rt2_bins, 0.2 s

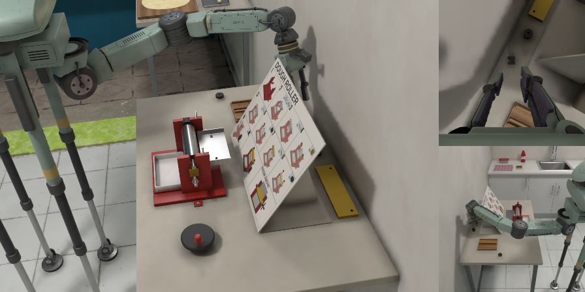R 913 -130 115, 17 -37 -91, -90 -44 1, 34. Base. Camera 532 -1299 889, 8 78 -62, 99 -14 -5

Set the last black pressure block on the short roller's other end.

0 140 104 104 128 128 128 182 128 128 128
